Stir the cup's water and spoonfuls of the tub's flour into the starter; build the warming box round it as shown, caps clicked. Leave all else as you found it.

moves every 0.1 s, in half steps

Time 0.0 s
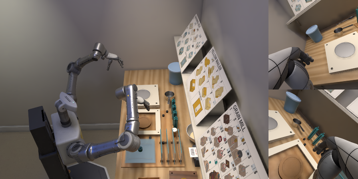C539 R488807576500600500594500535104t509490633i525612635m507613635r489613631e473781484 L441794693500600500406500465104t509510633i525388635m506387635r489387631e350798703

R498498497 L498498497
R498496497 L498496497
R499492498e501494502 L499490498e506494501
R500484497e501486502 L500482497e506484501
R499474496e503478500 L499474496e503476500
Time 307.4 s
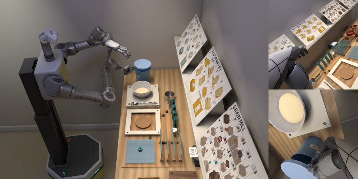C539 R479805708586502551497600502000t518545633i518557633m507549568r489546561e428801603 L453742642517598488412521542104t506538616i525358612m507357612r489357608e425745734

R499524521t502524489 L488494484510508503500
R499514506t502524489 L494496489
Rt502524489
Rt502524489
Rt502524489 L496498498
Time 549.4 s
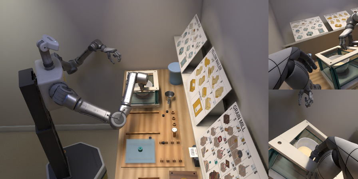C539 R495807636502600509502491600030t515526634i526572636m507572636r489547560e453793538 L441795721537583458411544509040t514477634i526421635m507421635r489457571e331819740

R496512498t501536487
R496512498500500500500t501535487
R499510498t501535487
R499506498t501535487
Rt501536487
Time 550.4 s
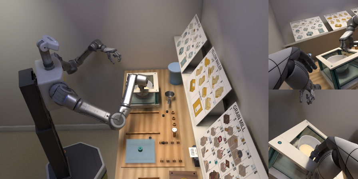C539 R495812636503600508503492600030t515526634i526572636m507572636r489547560e452795538 L441795721537583458411544509040t514477634i526421635m507421635r489457571e331819740

R499508498t500535487
R498508497t500535487m499480490
R498506497t500535487
Rt500535487
R497500500500500500500t499519496i498489497m500490496
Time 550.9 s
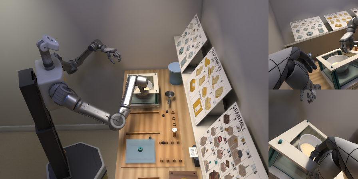C539 R495814636503600508503492600030t515526634i526572636m507572636r489547560e451796538 L441795721537583458411544509040t514477634i526421635m507421635r489457571e331819740

Rt500501500i500501500m500500501
Rt500499500m500501500
Ri500501500
Rt500500499m500501500
Ri500501500m500501500
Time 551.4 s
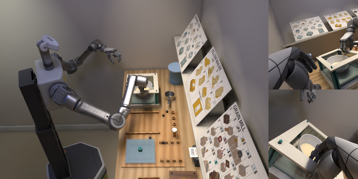C539 R495815636503600508503492600034t514523634i526574636m507574636r489547560e451796538 L441795721537583458411544509040t514477634i526421635m507421635r489457571e331819740

R498498497t499496500i500505500m500505500
Rt499494500i500510499m500507499r500498505
Rt499492500i500510499m500509499r500497507
Rt499496500m500507499r500498508
Rr500499506
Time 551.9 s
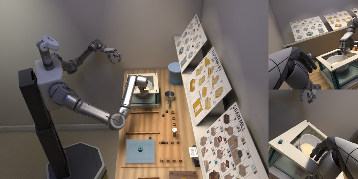C539 R495815636503600508503492600051t513516634i526584635m507583635r489544567e451796538 L441795721537583458411544509040t514477634i526421635m507421635r489457571e331819740

hold
Rr500500502
Rr500500501
Rr500500501
Rt500501500
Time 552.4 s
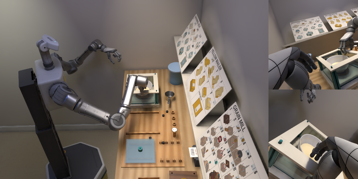C539 R495815636503600508503492600052t513516634i526585635m507585635r489544571e451796538 L441795721537583458411544509040t514477634i526421635m507421635r489457571e331819740

hold
R499490498
R499474498
R500456497502504499500t500503500i499496500m500497500
R502446493502510499500t501507500i499493500m500493500
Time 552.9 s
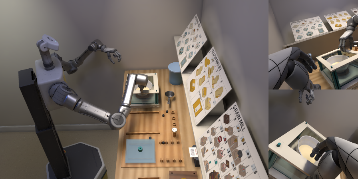C539 R495810636503600508504492600051t513517634i526584635m507585635r489544571e452794538 L441795721537583458411544509040t514477634i526421635m507421635r489457571e331819740

R520456477501516502500t501509500m500490500
R547480453500522503500t501504500i500495500m500495500
R566506438500524503500t500503500i500495500m500496500
R569524436501524502500t500498500i501500500m500500501
R569538439500522500500t500508499i500497499m500495499r500500499
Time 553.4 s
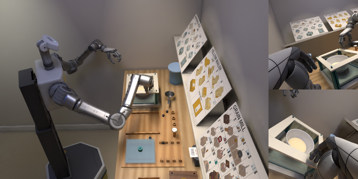C539 R508807624502600508523492597035t514525634i525576635m507576635r489544571e452791532 L441795721537583458411544509040t514477634i526421635m507421635r489457571e331819740

R567548446500520500500t500499500i500499500m500499500r499500500
R563556451498520501500t500501500i500499500m500498499r500500501
R560562451497518500500t500510498i499494499m500495498r500500499
R557566453497518500500t500500501i500500501m500501500r501500500
R551568458497518500500t500504500i500498500m500499500r500500499
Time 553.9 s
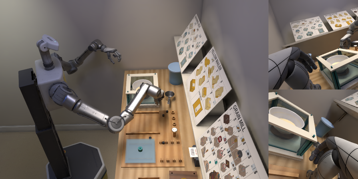C539 R526823610502600506541493591023t516532633i525572635m507571634r489544571e450794530 L441795721537583458411544509040t514477634i526421635m507421635r489457571e331819740

R541568465499516498500t499495501i501503501m500504502r500500501
R530562474498514497500m500502501
R521550484498510497500
R511536491499508498500
R504522495
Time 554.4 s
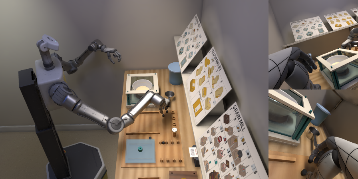C539 R534838604502600505551495586031t515527634i526574636m507575635r489544572e448798532 L441795720537583458411544509040t514477634i526421635m507421635r489457571e331819740

hold
hold
hold
hold
hold
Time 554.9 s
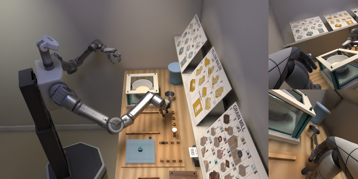C539 R534839603503600505551495586031t515527634i526574636m507575635r489544572e448799532 L441795720537583458411544509040t514477634i526421635m507421635r489457571e331819740

R498498501
hold
hold
hold
R497512500
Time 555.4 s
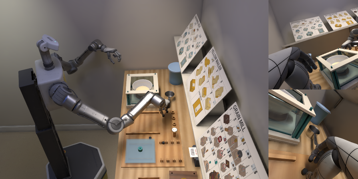C539 R534839604503600505551495586031t515527634i526574636m507575635r489544572e448799532 L441795720537583458411544509040t514477634i526421635m507421635r489457571e331819740

R497526500
R497532500
R497530500
R497528500
R499522498
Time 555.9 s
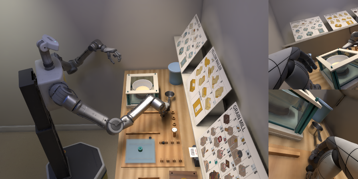C539 R534847604503600505551495586031t515527634i526574636m507575635r489544572e447802534 L441795720537583458411544509040t514477634i526421635m507421635r489457571e331819740

R499510498
hold
Rt500501500i500497500m500498500
Rt501504501i500494500m500495500
Rm500495500
